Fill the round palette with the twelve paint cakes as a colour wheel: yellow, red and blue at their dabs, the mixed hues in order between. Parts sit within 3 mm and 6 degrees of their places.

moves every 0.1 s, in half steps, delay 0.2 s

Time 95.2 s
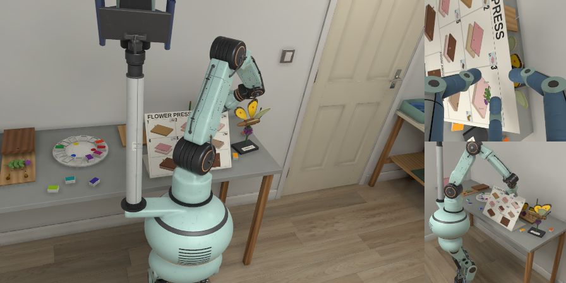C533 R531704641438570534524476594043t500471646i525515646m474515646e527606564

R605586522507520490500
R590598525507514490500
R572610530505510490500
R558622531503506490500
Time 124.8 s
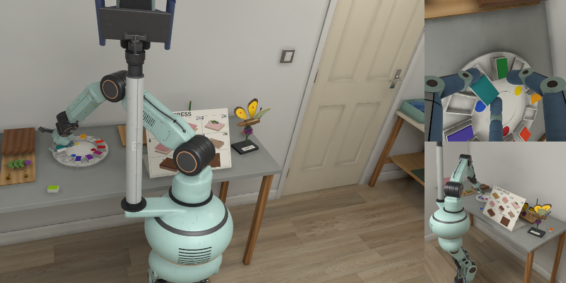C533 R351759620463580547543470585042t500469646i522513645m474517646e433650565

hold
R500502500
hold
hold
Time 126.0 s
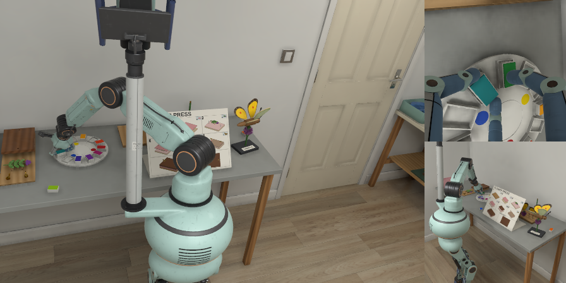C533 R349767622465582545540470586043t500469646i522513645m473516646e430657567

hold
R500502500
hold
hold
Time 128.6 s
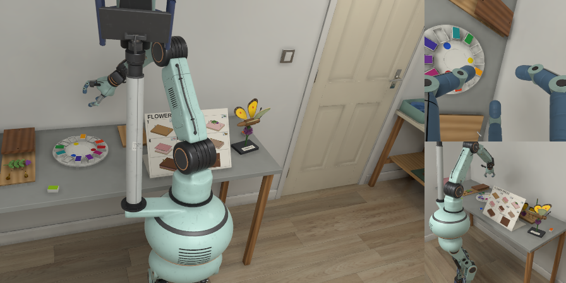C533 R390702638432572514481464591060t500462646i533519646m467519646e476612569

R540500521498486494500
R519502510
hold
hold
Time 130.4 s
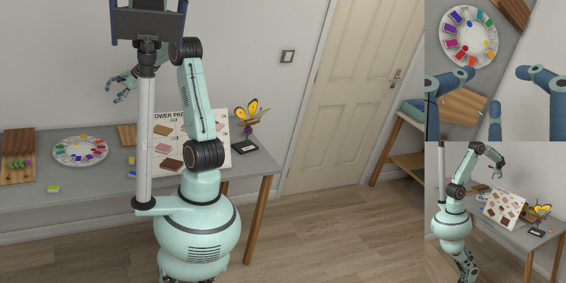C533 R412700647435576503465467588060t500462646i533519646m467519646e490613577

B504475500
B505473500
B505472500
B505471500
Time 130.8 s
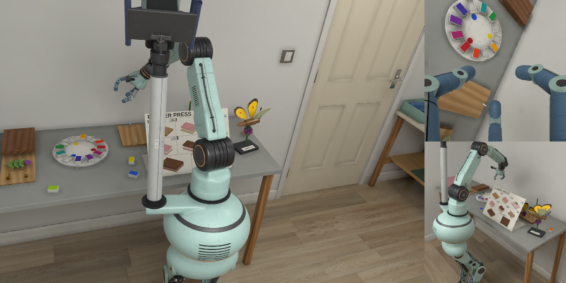C533 R422700650435576503465467588060t500462646i533519646m467519646e500613580

B506469500
B506468500
B506466499
B507464499
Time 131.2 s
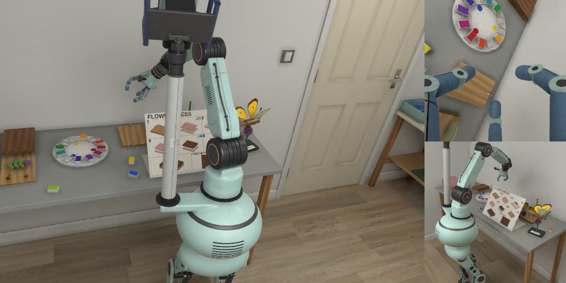C533 R434700654435576503465467588060t500462646i533519646m467519646e512613584

B507463500
B507463500
B507462500
B507461500
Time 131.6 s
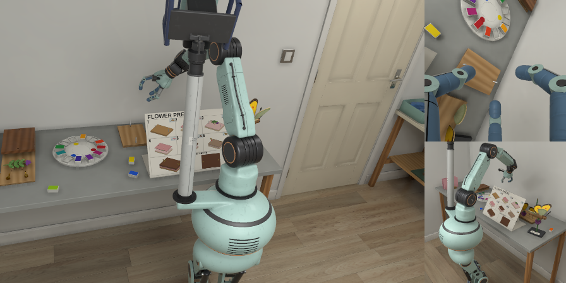C533 R451700661435576503465467588060t500462646i533519646m467519646e530613591

B507461500
B507461500
B507460500
B507459500
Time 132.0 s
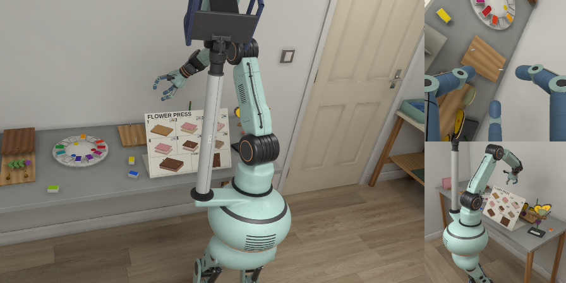C533 R466700666435576503465467588060t500462646i533519646m467519646e543613595

B507459500
B508459500
B508460500
B507460500
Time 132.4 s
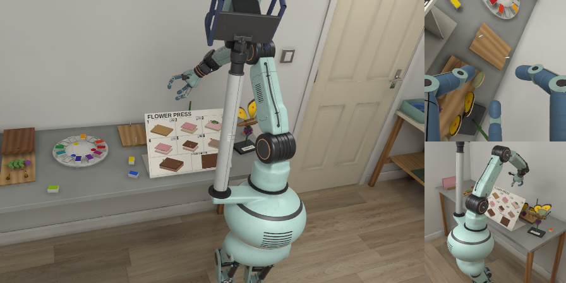C533 R485700672435576503465467588060t500462646i533519646m467519646e564613603

B507461499
B507461499
B507462500
B507462500
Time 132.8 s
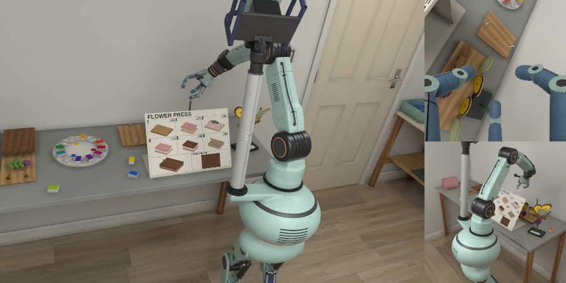C533 R501700678435576503465467588060t500462646i533519646m467519646e580613609

B507463500
B506464500
B506466500
B506468500
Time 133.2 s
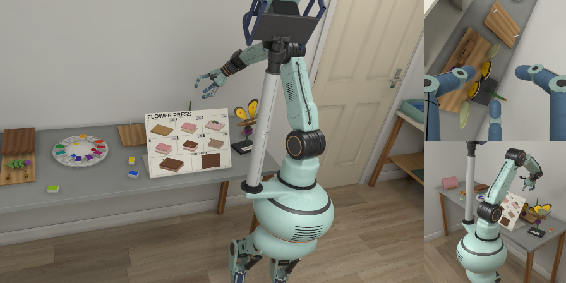C533 R515700683435576503465467588060t500462646i533519646m467519646e592613613

B506469500
B505470500
B505471500
B505473500
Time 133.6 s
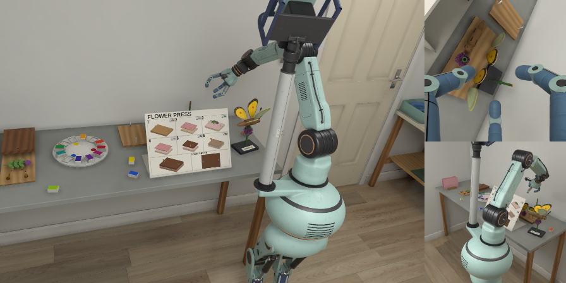C533 R530700688435576503465467588060t500462646i533519646m467519646e609613619

B505475500
B504477500
B504479500
B504481500
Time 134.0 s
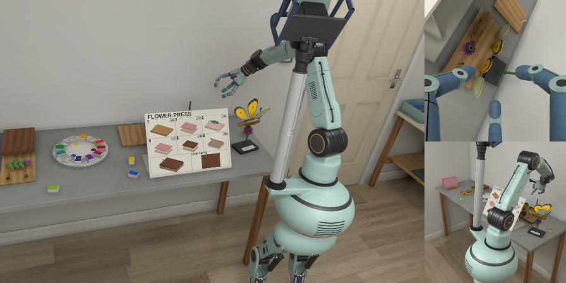C533 R540700692435576503465467588060t500462646i533519646m467519646e617613621

B503483500
B502485500
B502487500
B502490500
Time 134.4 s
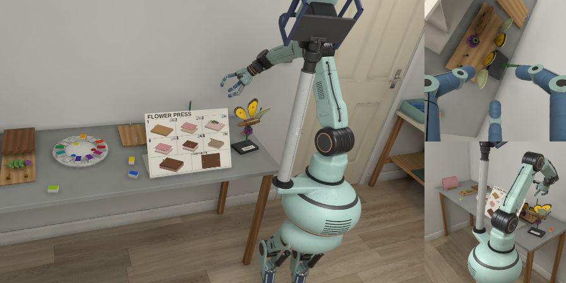C533 R548700694435576503465467588060t500462646i533519646m467519646e627613625

B502492500
B501494500
B501496500
hold
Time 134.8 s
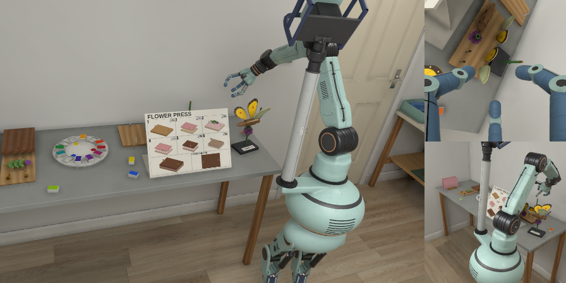C533 R551700696435576503465467588060t500462646i533519646m467519646e631613626

hold
hold
R505504512502496500500t500497500i503501500m497502500
R516506529504492498500
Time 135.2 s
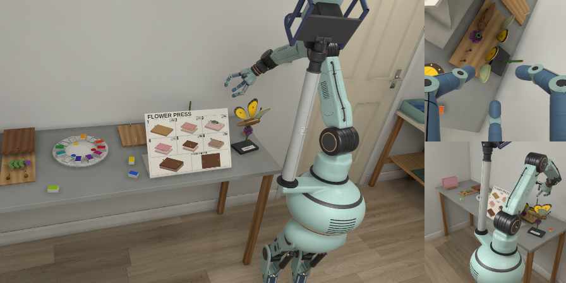C533 R552700696435576503465467588060t500462646i533519646m467519646e631613626

R530500554506486498500
R546492574510482497500
R570496586512478495500
R587506589512474495500
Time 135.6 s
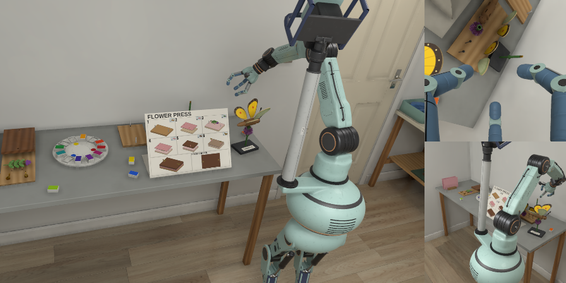C533 R556700704436577501458464584066t500459646i535520646m464520646e631616631

R594534577508474495500
R597562566504474494500
R581590542498474496500
R561610519494476498500
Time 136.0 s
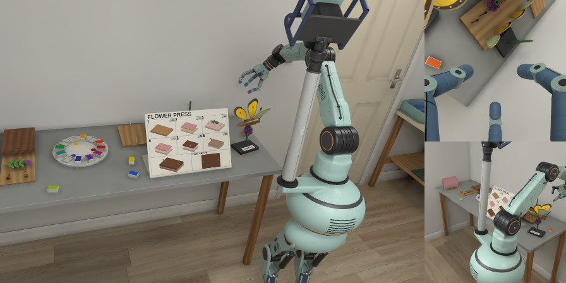C533 R576705722440579494442461571066t500459646i536520646m464521646e636627643

R538624497492478501500
R519628481492482505500
R504630468490486505500
R495626460488488505500
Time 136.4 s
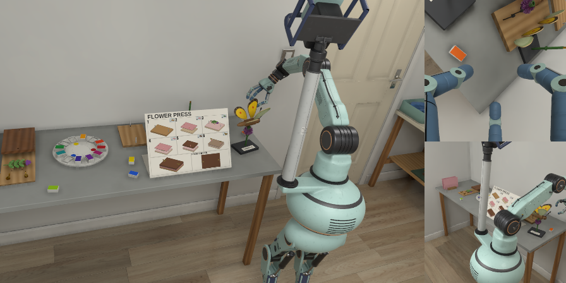C533 R588733723441578478429464561066t500459646i536520646m464521646e640648659

R489614457490490505500
R491594459492492505500
R496566470494494504500
R501542482498496504500
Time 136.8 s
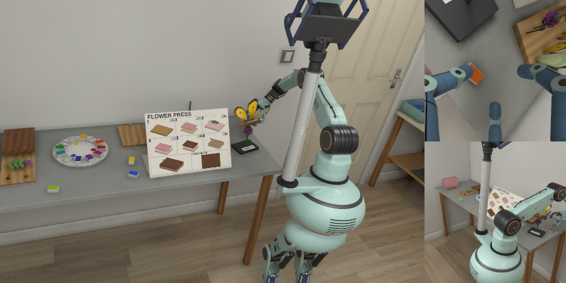C533 R586755715441574468426465558066t500459646i536520646m464521646e639659663

R503520492500498502500
R502506498
hold
hold
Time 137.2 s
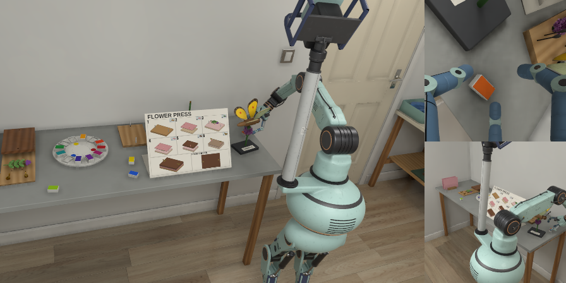C533 R586763711440572465425465557066t500459646i536520646m464521646e638665665

R494506504
R488514505500498500500
R479524508
R475530510
R483530507
R494524502500500500500
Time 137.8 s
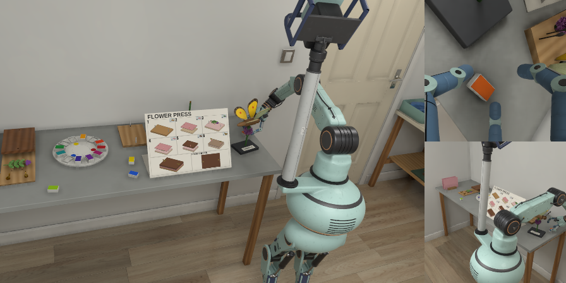C533 R584765713440572465425465556066t500459646i536520646m464521646e637670666

R500512500
hold
hold
hold
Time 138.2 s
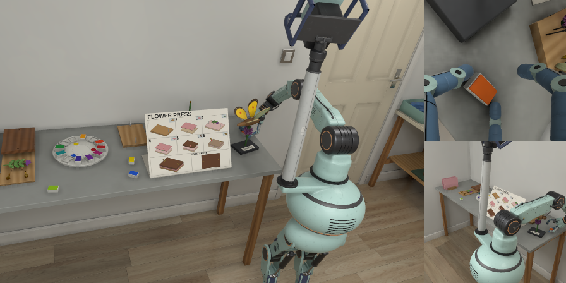C533 R582770713440572464425465556066t500459646i536520646m464521646e635675666

Rt500511500i490495500m510494500
hold
Rt500507500i494497500m506496500
Rt500503499i495497499m505497499
Rt500504498i495497498m506497498
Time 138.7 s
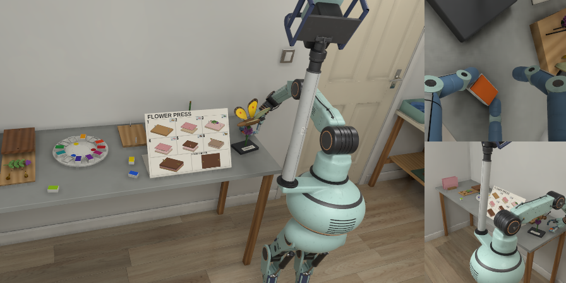C533 R582770713440572465425465556049t500468646i528516646m471517647e636675666

Rt500505499i494497499m507496498
R500494500m505496498
R500484500m504495499
R500462500t500505499i499499500m504494499
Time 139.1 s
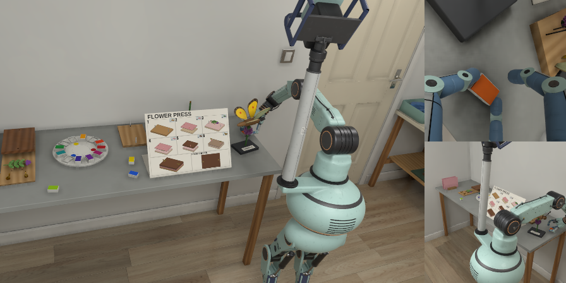C533 R582770713440572465425465556043t500469646i522513645m474517646e636675666

R500438500500500502500
R502414500
R504390504500504502500
R508374507500512502500
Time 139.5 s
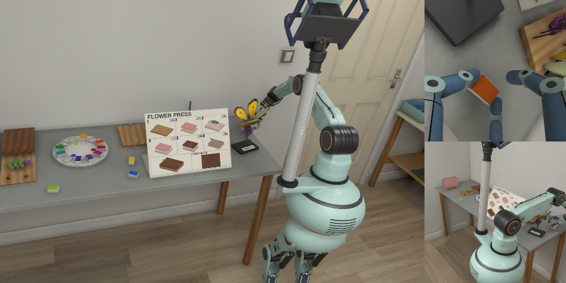C533 R582757714440572465425465556042t500469646i521513645m474517646e636665664

R511368509498520500500
R517372515498532498500
R526378526498544498500
R536388533500552496500m504493498
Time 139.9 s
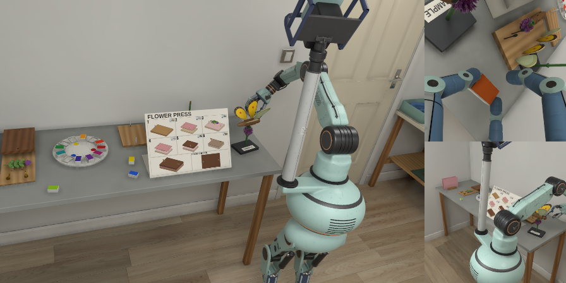C533 R584733716436571472432465565042t500469646i521512645m474517646e639649659

R539404539500556498500
R543420545500556500500
R548430552500558500500
R548448550500554500500
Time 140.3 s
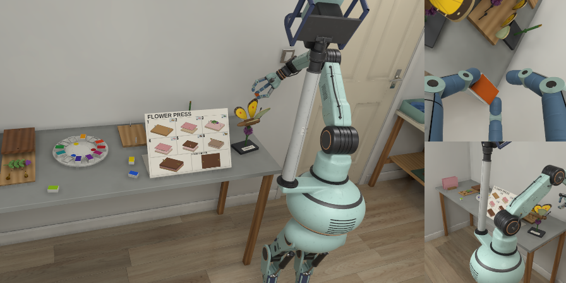C533 R592708725431573503467466588042t500469646i521512645m473516646e646626645

R546462548502548502500
R537478541502538502500
R526492530500526500500
R515498517500514500500
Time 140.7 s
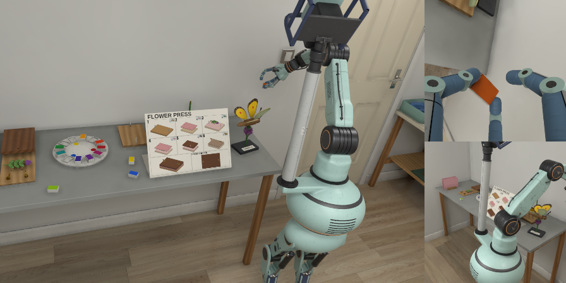C533 R602699736436572527500465594042t500469646i521512645m473516646e650620640

R506500506
hold
hold
hold
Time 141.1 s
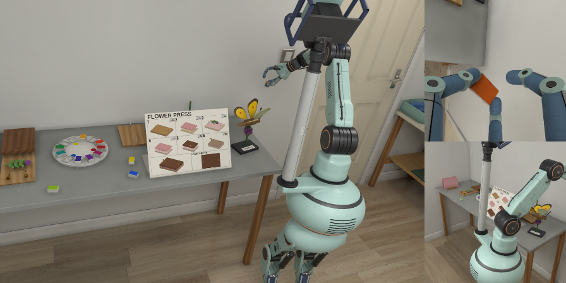C533 R604699739438572531506465594042t500469646i521512645m473516646e650620640

B500501500
B499503500
B499505500
B499506500
B499508500
B498509500
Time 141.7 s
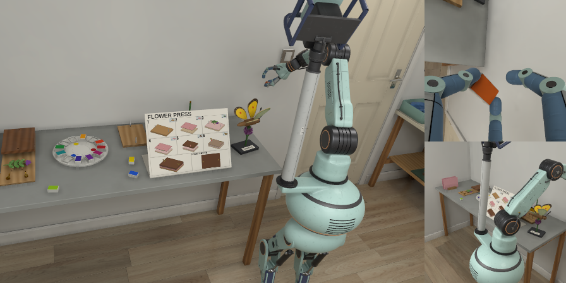C533 R603699738438572531506465594042t500469646i521512645m473516646e648620639

B498511500
Rm503493498 B498512500
B498513501
B497515501
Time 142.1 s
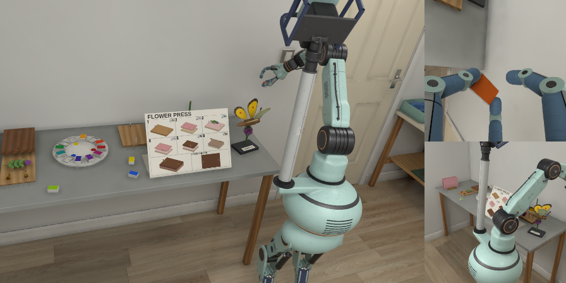C533 R599699737438572531506465594042t500469646i521512645m473516646e645620638

B497517500
B496518500
B496520500
Rm506495498 B496521500
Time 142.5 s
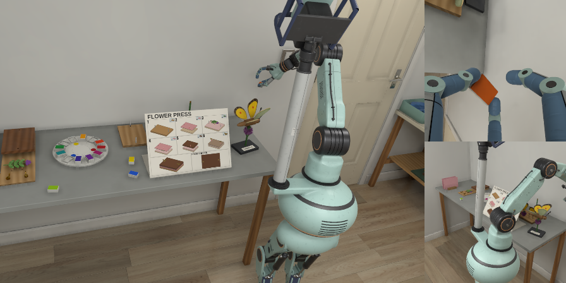C533 R592699734438572531506465594043t500469646i521512645m472515646e637620635

B496522500
B496523501
B496524501
B495526500
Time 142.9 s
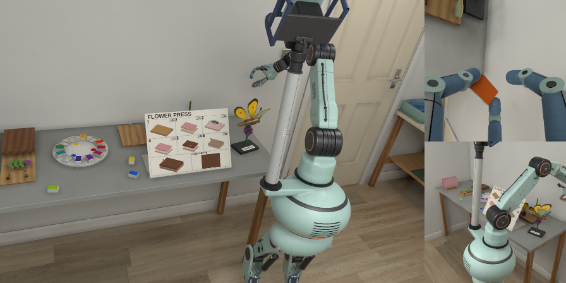C533 R583699731438572531506465594043t500469646i521512645m472516646e628620632

B495528500
B495528501
B494530501
B494530500
